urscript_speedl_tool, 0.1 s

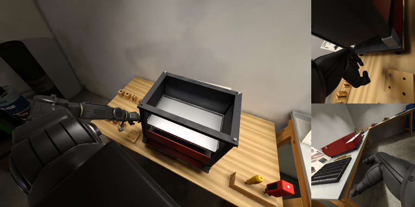R 595 619 -188, 56 43 71, 79 0 -62, 81, tips 13 -10 103, 18 85 105, 3 89 105, -11 90 102, -24 87 86. L -127 727 465, -3 98 18, -93 4 -35, 9, tips 15 -24 91, 15 -54 92, 5 -37 62, -8 -33 55, -18 -33 50. Base. Head 41 49. Camera 857, 0 75 66, 100 0 0

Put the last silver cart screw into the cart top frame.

speedl(in_tool([0.000, 0.000, 0.000, 0.00, 0.00, 0.00]), a=5) # right
rq_move(0) # right
set_thumb([0.000, 0.000, 0.000]) # right
set_index([0.000, 0.000, 0.000]) # right
set_middle([0.000, 0.000, 0.000]) # right
set_ring([0.000, 0.000, 0.000]) # right
set_little([0.000, 0.000, 0.000]) # right
speedl(in_tool([0.075, 0.036, 0.137, -0.01, -0.02, -0.13]), a=5) # left
rq_move(227) # left
set_thumb([0.000, 0.000, 0.000]) # left
set_index([0.000, 0.000, 0.000]) # left
set_middle([0.000, 0.000, 0.000]) # left
set_ring([0.000, 0.000, 0.000]) # left
set_little([0.000, 0.000, 0.000]) # left
set_base([0.000, 0.000, 0.00])
set_head([0.00, 0.00])
